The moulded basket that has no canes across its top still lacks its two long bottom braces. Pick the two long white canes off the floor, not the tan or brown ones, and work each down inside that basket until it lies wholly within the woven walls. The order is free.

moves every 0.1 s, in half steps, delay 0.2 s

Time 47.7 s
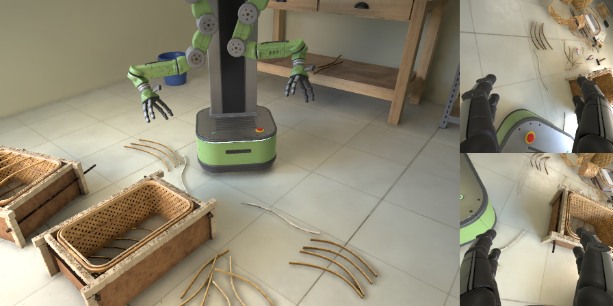C531 R409683646546574451457470415126t518426647i518574647m482574647r482426647e455621690 L582662650498577436424457451126t518574647i518426647m482426647r482574647e508612705

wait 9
R501500498499498502500 L505500498
R497510489495486513500t500506500i500494500m500494500r500506500 L530496491502500497500
R492520477491474525500t500512500i500489500m500489500r500511500 L559490485501500494500
R492526468489466533500t500511500i500489500m500489500r500511500 L586484477503500490500
R495528468487462536500t500509499i500490499m500490499r500510499 L602480472504498489500
R497528469489458537500t500506500i500489500m500489500r500511500 L614476467506498485500
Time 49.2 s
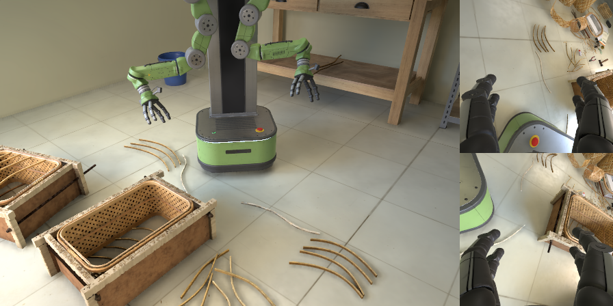C531 R408686643543577453472462412114t518435647i518565647m482565647r482435647e454622690 L590661648500577436423460451126t518574647i518426647m482426647r482574647e513615705

R498528471489458537500t500505500i500489500m500489500r500511500 L621472467505498482500
R501528473489456535500t500505500i500488500m500488500r500512500 L625468469506498481500
R506530476490456534500t500507500i500489498m500489498r500511498 L625466469507498479500
R508530477490456534500t500508500i500489493m500489493r500511493 L622464470508498477500
R511530481493456533500t500508500i500488487m500488487r500512487 L621460471510498474500
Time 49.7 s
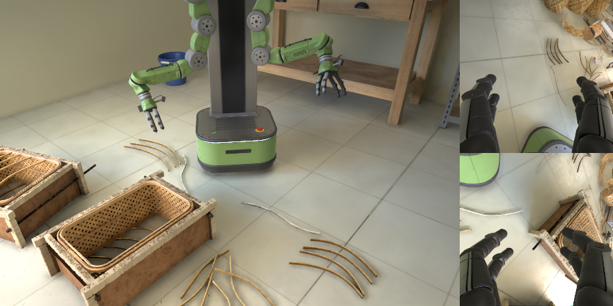C531 R407694635534585460519452415086t518446647i518548647m482548647r482452647e455624690 L621654640512579440419474448126t518574647i518426647m482426647r482574647e539623701

R512530482493454533500t500509497i500488486m500488486r500512486 L621456476511498472500
R516528484494454531500t500509493i500489491m500489491r500511491 L621452476512498470500
R519530486496454532500t500509490i500490496m500490496r500510496 L619450479513496468500
R523530488497452530500t500511487i500494499m500494499r500506499 L614446481513496464500
R526530490498452529500t500510491i500495500m500495500r500505500 L607442484514496462500
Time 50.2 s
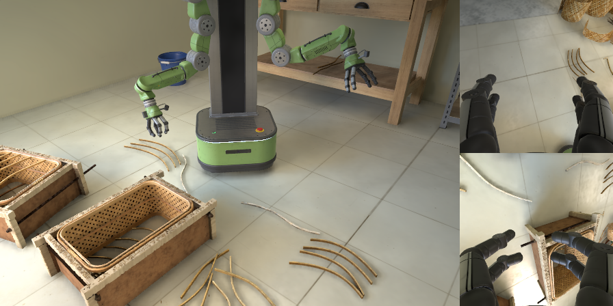C531 R410702630524591467564459435052t518460642i518529631m482529631r482471631e457625692 L653643633531580448416498446126t518574647i518426647m482426647r482574647e565623692

R528530491499452527500t500508495 L600442489517498461500
R529530493501452528500t500506499 L588442494517498461500
R532530495502450526500t500505500 L575444496516496463500
R538530498503450524500t500498500i500496498m500496498r500504498 L560450499514496467500
R539530499503450524500t500502500i500500499m500500499r500500499 L545460502513496473500
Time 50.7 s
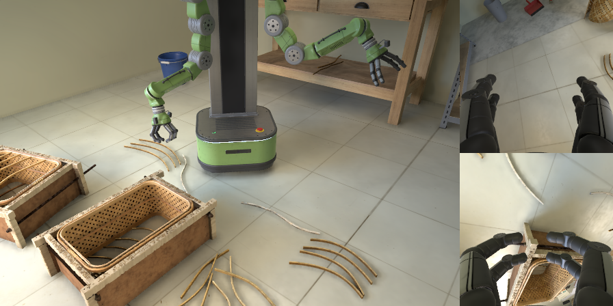C531 R417710628513596474593479470033t518474631i518523631m482523631r482477631e460626695 L679629630556572459422531446126t518574647i518426647m482426647r482574647e580618684

R542532503503450523500i500501500m500501500r500499500 L526476503510498483500
R544530504506450522500 L512486502
R547530506507450520500 L503494502500500496500
R545528505505452519500
R542524507506458517500
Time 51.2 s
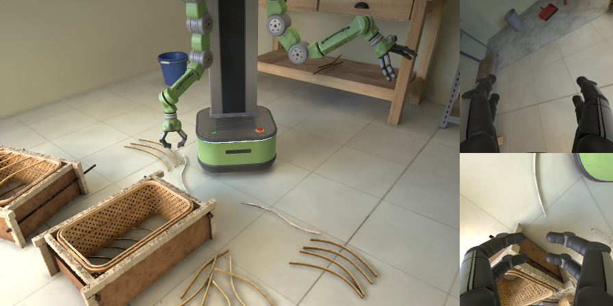C531 R427718628502598483599500514030t518477631i518522630m482522630r482478630e461626700 L688621630568565466429547448126t518574647i518426647m482426647r482574647e584616681

R535520508507468513500
R520510504503482506500
hold
hold
hold
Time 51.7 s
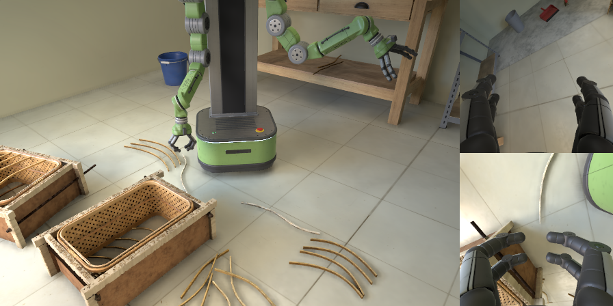C531 R435723630495599487591510541030t518477631i518523630m482523630r482477630e459626703 L688621630569564466429548448126t518574647i518426647m482426647r482574647e584617681

hold
hold
L497496501
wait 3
R500504500e498500499 L499500502e504510497
R500512500e500512500 L499508502e504518497
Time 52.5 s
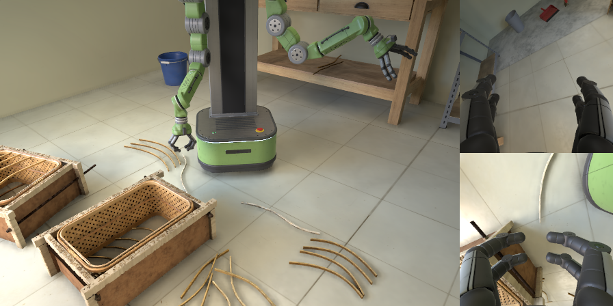C531 R435723630496599487591510541030t518477631i518523630m482523630r482477630e459626703 L688621630569564466429548448126t518574647i518426647m482426647r482574647e584617681

R499522502e501526503 L499520502e503526499
R498534499e501538503 L497534501e500536500
R500546500e500546500 L497544501e500546500
R500556500e499550497 L499554502e497550501
R499560502e499550497 L499558502e497550501
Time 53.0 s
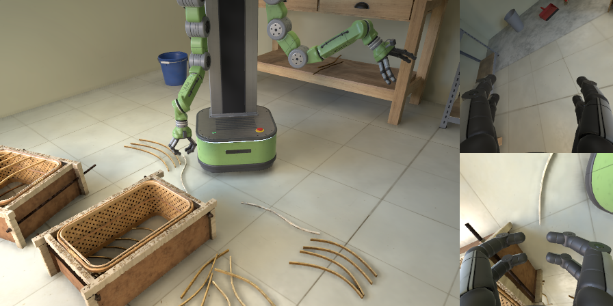C531 R435729630496599487591510541030t518477631i518523630m482523630r482477630e459630703 L688627630569564466429548448126t518574647i518426647m482426647r482574647e584622681

R499556502e499550497 L499554502e497550501
R500548500e500548500 L499548502e500550500
R500546500e500548500 L499544502e501548498
R500546500e500548500 L499546502e500548500
R499546502e500548500 L497544501e501546498
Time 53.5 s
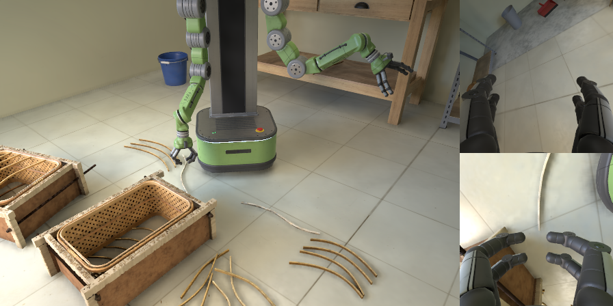C531 R435743630495599487591510541030t518477631i518523630m482523630r482477630e458643703 L688641630569564466429548448126t518574647i518426647m482426647r482574647e584635681

R500548500e500548500 L498544499e501546498
R499548502e500548500 L500546500e500546500
R500548500e500548500 L499546502e500548500
R500546500e500548500 L499544502e500548500
R500546500e500548500 L499544502e501548498
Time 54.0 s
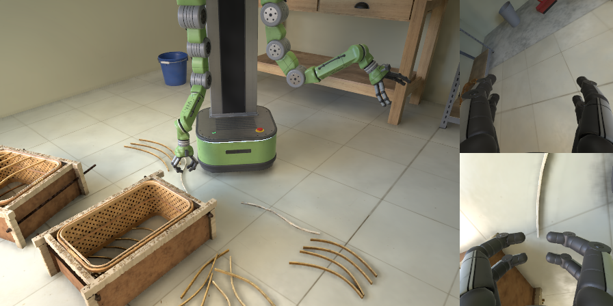C531 R435755630496599487591510541030t518477631i518523630m482523630r482477630e458655703 L688653630569564466429548448126t518574647i518426647m482426647r482574647e584647681

R500544500e501548503 L499544502e503548499
R500536500e502546505 L499534502e505546498
R500526500e502538505 L500524500e506534497
R500512500 L500510500e504516497
hold
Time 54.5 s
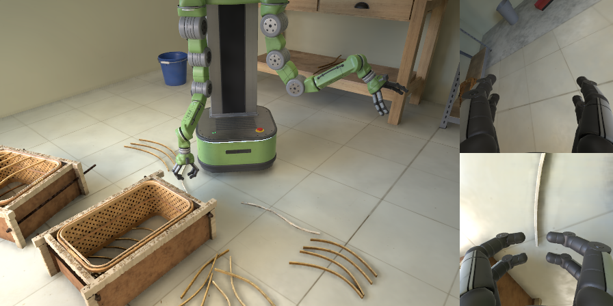C531 R435766630496599487591510541030t518477631i518523630m482523630r482477630e459668703 L688664630569564466429548448126t518574647i518426647m482426647r482574647e584659681

hold
hold
hold
R497526489508498498500
R495550481516498495500
R496560479517498494500
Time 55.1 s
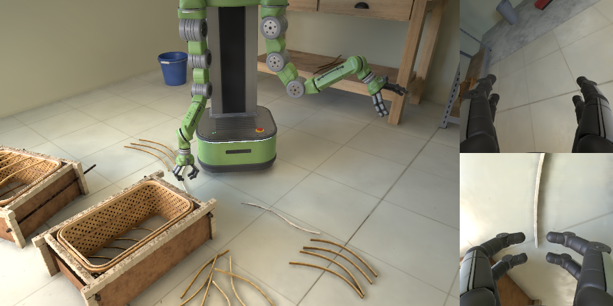C531 R435767630496599487591510541030t518477631i518523630m482523630r482477630e459670704 L688665630569564466429548448126t518574647i518426647m482426647r482574647e584661681

R499556486515500494500
R499544490509500496500
R498534495505500498500
R499528497
R498522499
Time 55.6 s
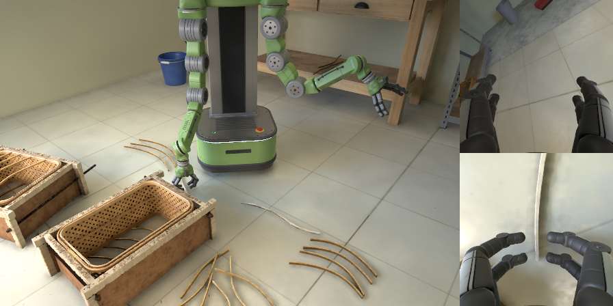C531 R435780626500600499591501542030t518477631i518523630m482523630r482477630e453672686 L688665630569564466429548448126t518574647i518426647m482426647r482574647e584661681

R500518500
R502516501
R501514498
R500512500
R500512500
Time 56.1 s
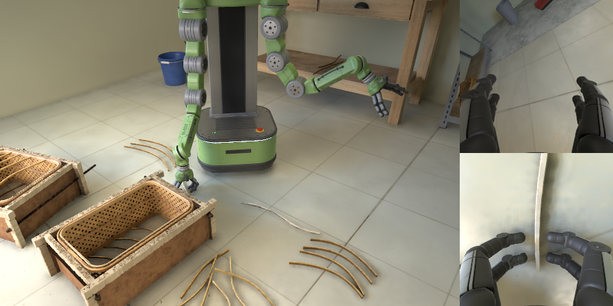C531 R435785626500600500591500542030t518477631i518523630m482523630r482478630e452671680 L688665630569564466429548448126t518574647i518426647m482426647r482574647e584661681

hold
hold
R502504501i500499502m500499502r500499502
R503498502
Rr500498502
R502502501t500503501i500498501m500498501r500502501
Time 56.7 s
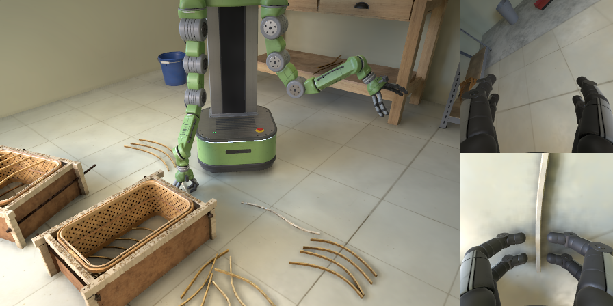C531 R435786626500600500591500542030t518477630i518523630m482523630r482478630e451671680 L688665630569564466429548448126t518574647i518426647m482426647r482574647e584661681

R500504500t500505500i500495500m500495500r500505500
hold
Rt500504500i500495500m500495500r500506500 L497498501
Rt500503500i500495500m500495500r500505500
Ri500495500m500495500r500505500
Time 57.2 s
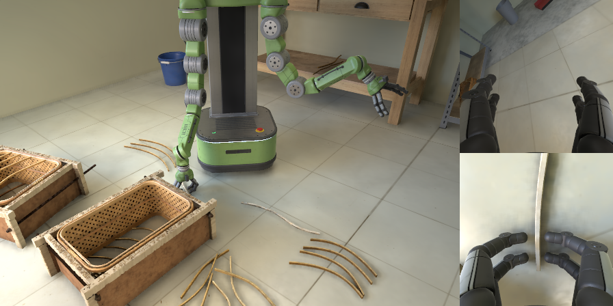C531 R435785626500600500591500542022t518481631i518519631m482519631r482480631e452671681 L688665630569564466429548448126t518574647i518426647m482426647r482574647e584661681

Rt500503500i500495500m500495500r500505500
Rt500504500i500495500m500495500r500505500
Rt500504500i500495500m500495500r500505500
Rt500504500i500495500m500495500r500505500
Rt500504500i500498500m500495500r500502500
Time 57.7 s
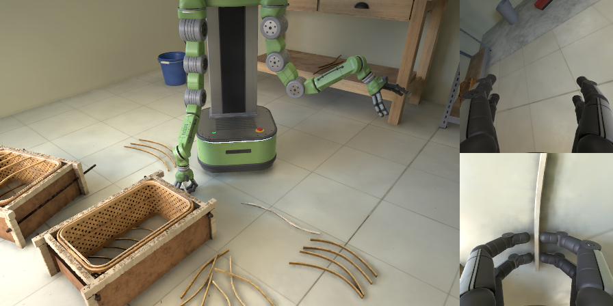C531 R435785626500600500591500542012t518485631i518513631m482512631r482487631e452671680 L688665630569564466429548448126t518574647i518426647m482426647r482574647e584661681

Rt500504500i500501500m500500499r500500499
Rt500500499i500499499m500499499r500502499
Rt500506495i500488493m500488493r500513493
Rt500513491i500478485m500478485r500522485
Rt500517488i500473479m500473479r500527479
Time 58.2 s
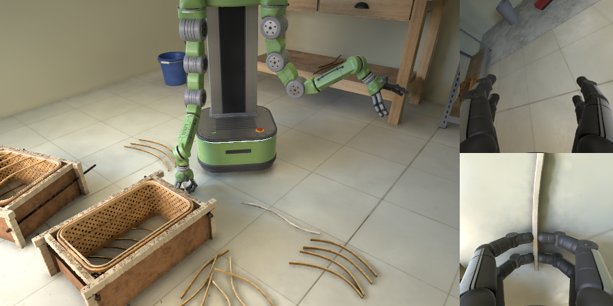C531 R435785626500600500591500542005t518489631i518510630m482510630r482489630e452671680 L688665630569564466429548448126t518574647i518426647m482426647r482574647e584661681

Ri500474480
hold
hold
R500482500
R499458497497500501500
R495430488495500502500
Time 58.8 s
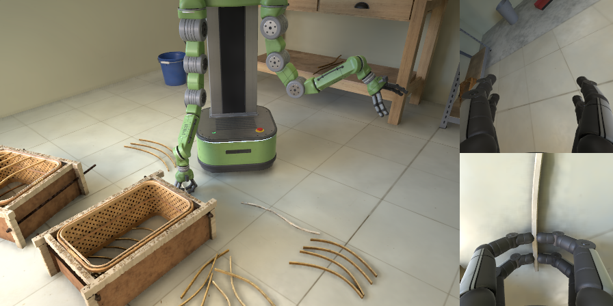C531 R435785626500600500591500542002t518490630i518508630m482508630r482490630e452671680 L688665630569564466429548448126t518574647i518426647m482426647r482574647e584661681

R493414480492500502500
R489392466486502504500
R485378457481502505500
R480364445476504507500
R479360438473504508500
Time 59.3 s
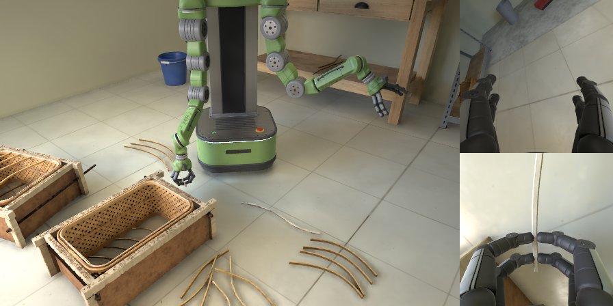C531 R433764621497600492591506542002t518490630i518508630m482508630r482490630e455671692 L688665630569564466429548448126t518574647i518426647m482426647r482574647e584661681

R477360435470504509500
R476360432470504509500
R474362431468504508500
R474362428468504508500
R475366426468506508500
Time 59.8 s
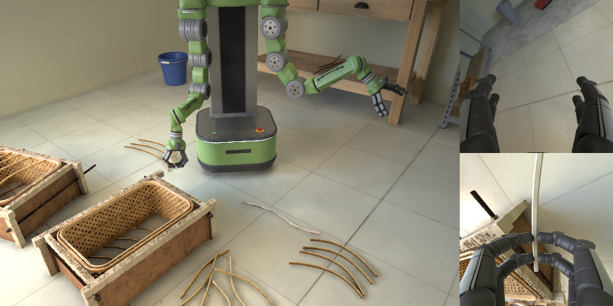C531 R427729604489594468591522535002t518490630i518508630m482508630r482490630e457669698 L688665630569564466429548448126t518574647i518426647m482426647r482574647e584661681

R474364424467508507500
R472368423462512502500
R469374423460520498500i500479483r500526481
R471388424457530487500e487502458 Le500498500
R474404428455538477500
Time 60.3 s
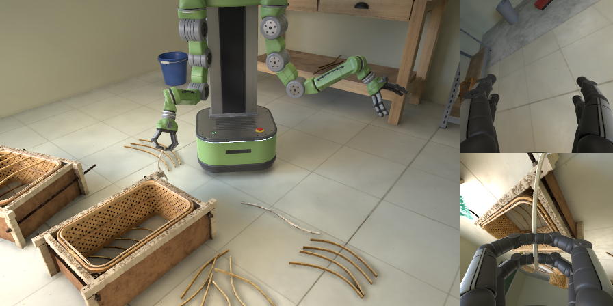C531 R420695584482580443592534519000t518493628i518504628m482507629r482491629e455667691 L688665630569564466429548448126t518574647i518426647m482426647r482574647e584661681

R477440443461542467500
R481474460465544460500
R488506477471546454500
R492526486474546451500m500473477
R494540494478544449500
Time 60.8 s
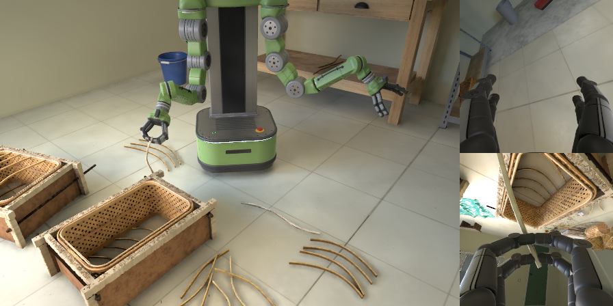C531 R414678569475564427597510477000t518493627i518504628m482508631r482491629e452667682 L688665630569564466429548448126t518574647i518426647m482426647r482574647e584661681

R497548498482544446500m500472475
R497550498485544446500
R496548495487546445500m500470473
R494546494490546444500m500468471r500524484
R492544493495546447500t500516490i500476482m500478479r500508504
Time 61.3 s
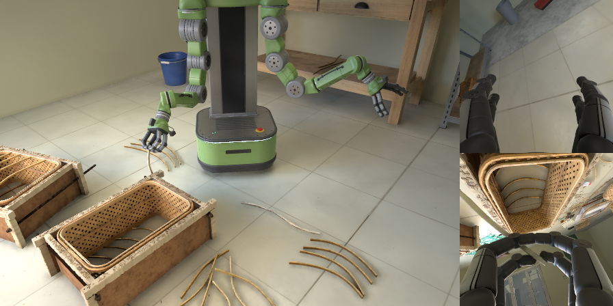C531 R413689567475564428575465443000t518494627i518504628m482507633r482499622e452668684 L688665630569564466429548448126t518574647i518426647m482426647r482574647e584661681

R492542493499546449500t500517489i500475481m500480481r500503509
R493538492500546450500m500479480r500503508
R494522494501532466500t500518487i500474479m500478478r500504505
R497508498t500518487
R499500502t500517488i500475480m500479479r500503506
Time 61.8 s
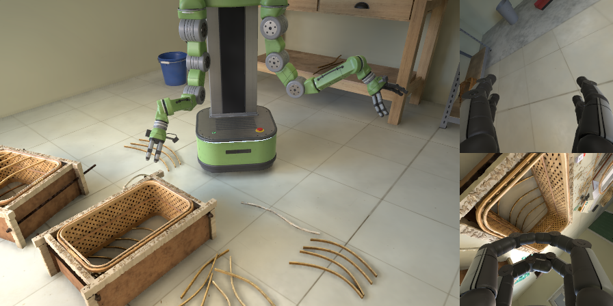C531 R411700565478573435525440424000t518494629i518504629m482500630r482513613e450667678 L688665630569564466429548448126t518574647i518426647m482426647r482574647e584661681

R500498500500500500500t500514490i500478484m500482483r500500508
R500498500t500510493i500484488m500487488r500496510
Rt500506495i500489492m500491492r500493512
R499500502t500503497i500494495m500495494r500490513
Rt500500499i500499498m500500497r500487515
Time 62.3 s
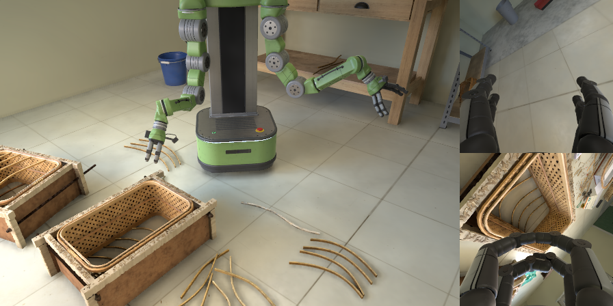C531 R411700565478574436521440423000t519494630i518504630m482500631r482512614e450667677 L688665630569564466429548448126t518574647i518426647m482426647r482574647e584661681

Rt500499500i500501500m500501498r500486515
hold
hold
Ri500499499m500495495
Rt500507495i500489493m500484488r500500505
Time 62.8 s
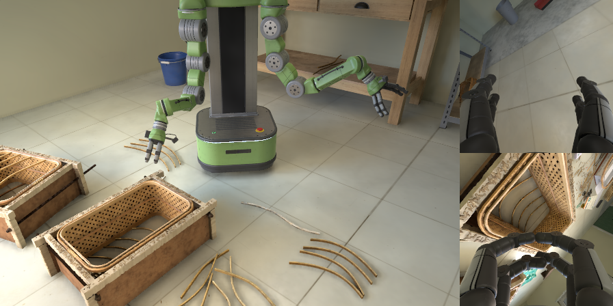C531 R411700565478574436522440423000t519492630i518506630m482506634r482506620e450667677 L688665630569564466429548448126t518574647i518426647m482426647r482574647e584661681

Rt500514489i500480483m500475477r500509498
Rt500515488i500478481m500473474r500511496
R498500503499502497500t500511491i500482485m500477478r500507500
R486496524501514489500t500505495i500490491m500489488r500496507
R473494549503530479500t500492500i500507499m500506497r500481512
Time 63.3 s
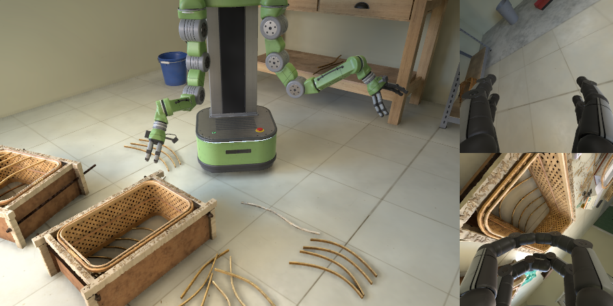C531 R411700565478574436521440423000t519494628i518504628m482500629r482512615e450667677 L688665630569564466429548448126t518574647i518426647m482426647r482574647e584661681

R463492566502542471500t500481504i500521503m500520502r500473514
R458496571501550469500t500481505i500522504m500521502r500470513
R456498571500552470500t500489502i500515503r500476511
R457502570500552470500t500498499i500505501r500488504
R454506566499554472500
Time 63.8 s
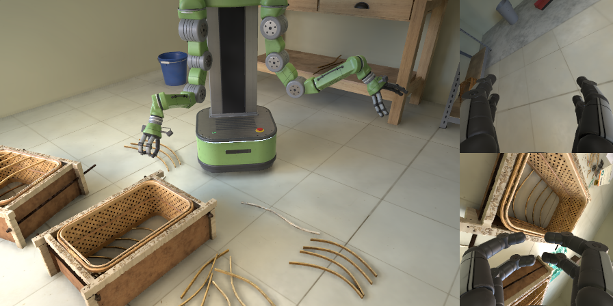C531 R403699579475579444484440422030t519476631i518522630m482518631r482486627e451666682 L688665630569564466429548448126t518574647i518426647m482426647r482574647e584661681

R453510563498554474500t500502500i500499500
R453518561495554476500i500498500
R453524556494554478500t500502500
R456538551491554479500r500500501
R459550548491554479500i500499500
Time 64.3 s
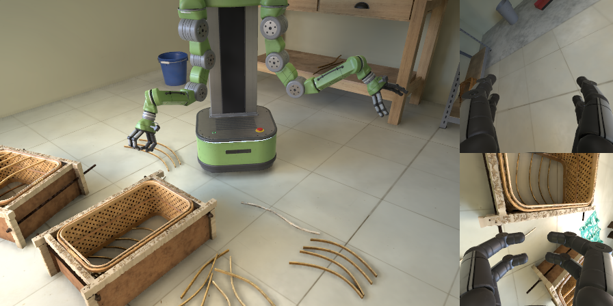C531 R391702596471584455437447443031t519476631i518523630m482522631r482479630e452665686 L688665630569564466429548448126t518574647i518426647m482426647r482574647e584661681

R472568555492554477500t500501500
R485582565496554475500i500499500
R498594574498554474500
R508602580501552473500t500501500i500499500m500499499
R516606582504550472500
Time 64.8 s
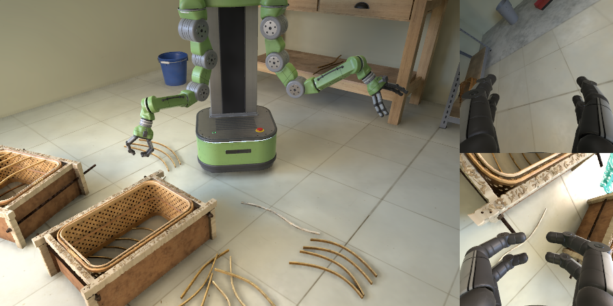C531 R384719611470588464409462483028t519478630i518522630m482522631r482478631e454666690 L688665630569564466429548448126t518574647i518426647m482426647r482574647e584661681

R520608584506550473500
R523606582507548474500
R526604581508544477500
R525594571509540480500
R524584564510536483500
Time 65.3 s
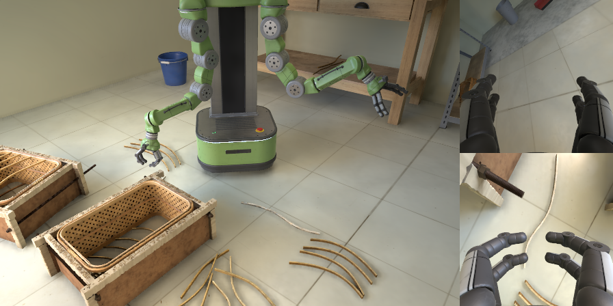C531 R389746632479596480404485525026t519479630i518521630m482521631r482478631e458668693 L688665630569564466429548448126t518574647i518426647m482426647r482574647e584661681

R519570552508530486500
R517558544508522490500
R509534528506514494500
R507518516502508497500
hold
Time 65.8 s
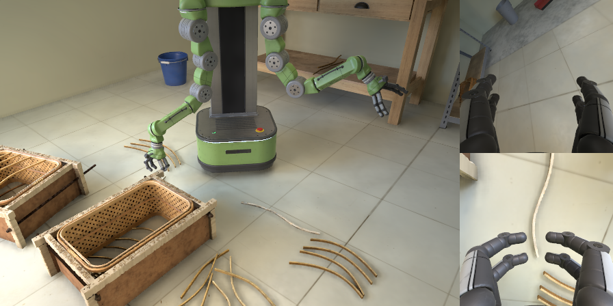C531 R394765647488599491413494549026t519479630i518521630m482521630r482478631e458669693 L688665630569564466429548448126t518574647i518426647m482426647r482574647e584661681

R500502500500500500500
hold
hold
R497524494506500494500
R492550486510502487500
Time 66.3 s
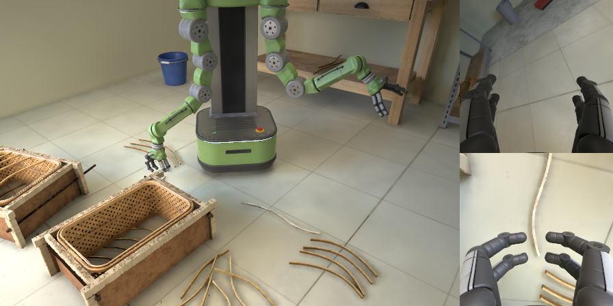C531 R395767648489599492414494550026t519479630i518521630m482521630r482478631e458669692 L688665630569564466429548448126t518574647i518426647m482426647r482574647e584661681

R491562483511502485500
R493558487507500488500
R496550491505500491500
R497542494503500495500
R499534497
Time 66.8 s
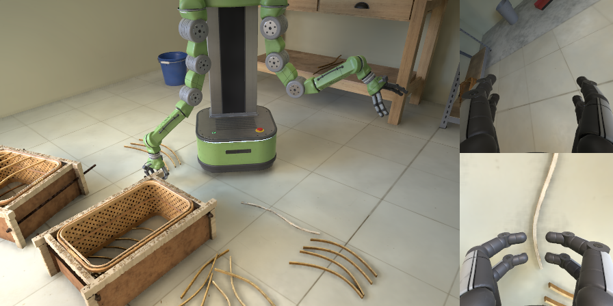C531 R394779645498600499414499551026t519479630i518521630m482521630r482478631e445670683 L688665630569564466429548448126t518574647i518426647m482426647r482574647e584661681

R500524500501500498500t500502500i500498500m500497500r500503500
R500512500t500504500i500495500m500495500r500505500
Rt500504500m500495500r500505500
Rt500504500i500495500m500495500r500505500
Ri500495500m500495500r500505500
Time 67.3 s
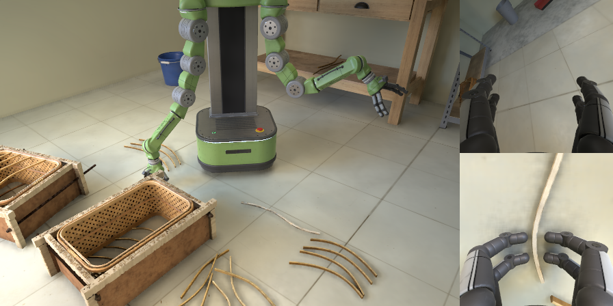C531 R393786644500600500414500551021t519481630i518519630m482518630r482481630e437668677 L688665630569564466429548448126t518574647i518426647m482426647r482574647e584661681

Rt500503500m500495500r500505500
Rt500503500i500496500m500495500r500505500
Rt500503500i500496500m500495500r500505500
Rt500504500i500496500m500495500r500505500
Rt500504500i500496500m500500501r500500501
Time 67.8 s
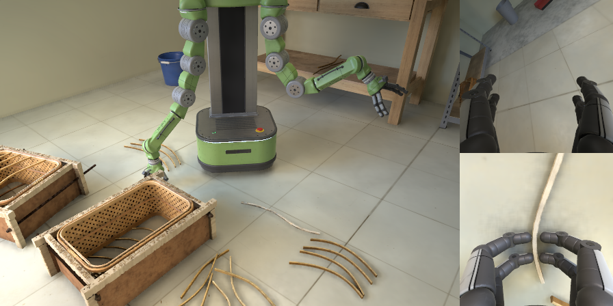C531 R393786644500600500414500551010t519486630i518512630m482511630r482488630e436668677 L688665630569564466429548448126t518574647i518426647m482426647r482574647e584661681

Rt500499500i500496500m500501500r500499500
Rt500499500i500499500m500499500r500501500
Rt500507496i500490494m500488493r500512493
Rt500515491i500481486m500479485r500522485
Rt500519486i500475479m500473478r500527478
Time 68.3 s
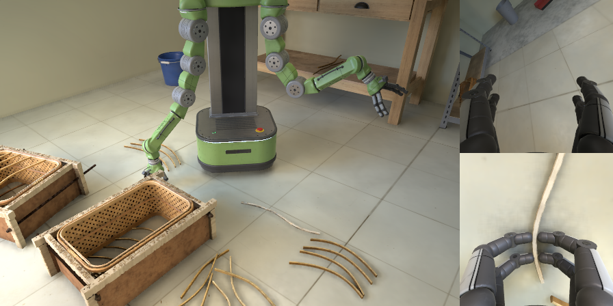C531 R393785644500600500414500551005t519487630i518509630m482510631r482489631e436668677 L688665630569564466429548448126t518574647i518426647m482426647r482574647e584661681

Rt500518487
Rr500527479
Ri500474479m500473479
hold
R500498500
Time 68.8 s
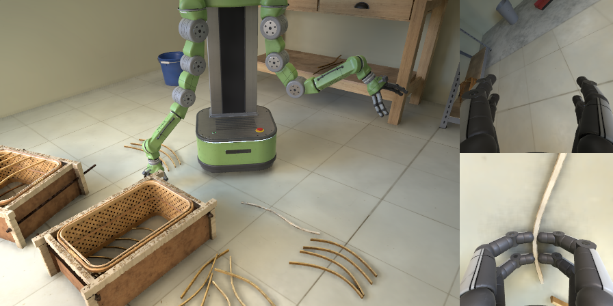C531 R393786644500600500414500551003t520490630i518509630m482509630r482490630e437668677 L688665630569564466429548448126t518574647i518426647m482426647r482574647e584661681

R499482497
R497460496
R497436494496500503500
R497418489495500504500
R492398482492498507500
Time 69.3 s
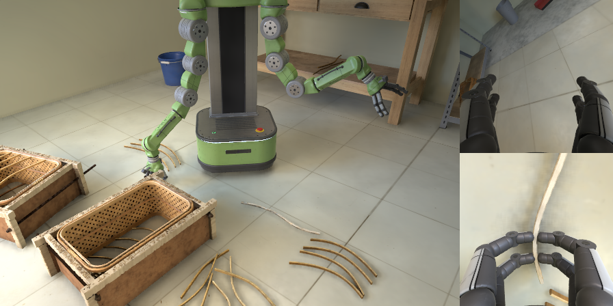C531 R393780644500600500414500551003t520490630i518509630m482509630r482490630e439669679 L688665630569564466429548448126t518574647i518426647m482426647r482574647e584661681

R488382473488498509500e550498537
R486374467483496514500e547496535
R484372459481496517500e540494531
R483372452479496518500
R484378443478496520500
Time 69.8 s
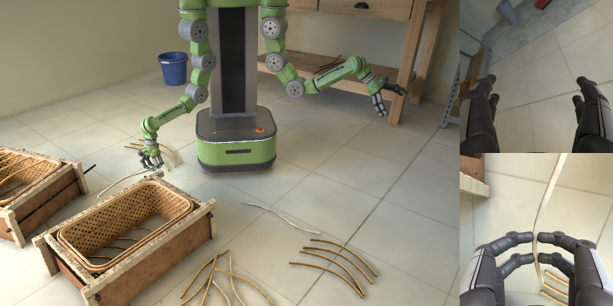C531 R390752637491599490413497549003t520490630i518509630m482509630r482490630e453669689 L688665630569564466429548448126t518574647i518426647m482426647r482574647e584661681

R487386429476494519500
R493398414478494515500
R503418396481494510500
R512440383483494506500
R520464374487494499500
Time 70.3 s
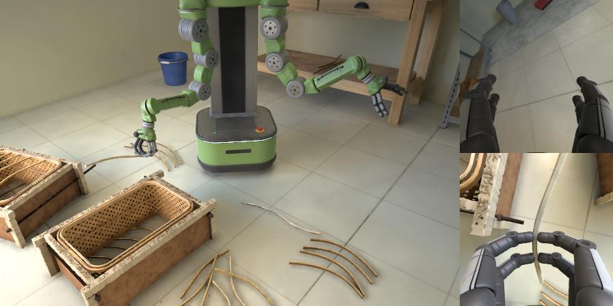C531 R387723619477593471412493547003t520490630i518509630m482509630r482490630e457666692 L688665630569564466429548448126t518574647i518426647m482426647r482574647e584661681

R526482370492492493500
R530496368500492488500
R534506368507494483500
R536514374511494481500
R536518385514494478500
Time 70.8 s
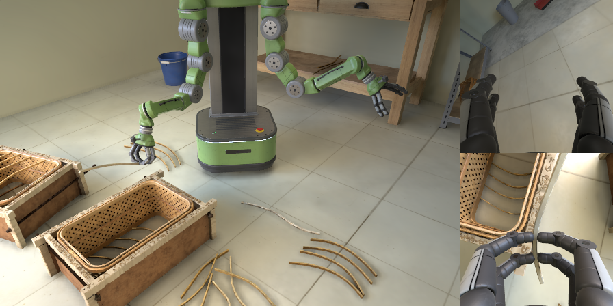C531 R393717586482592465409498542003t520490630i518509630m482509630r482490630e446664677 L688665630569564466429548448126t518574647i518426647m482426647r482574647e584661681

R534520398516494479500
R530520409515496481500i501474478m501474479r501527479
R526518425514496483500
R519514442512496486500
R513508464508498490500
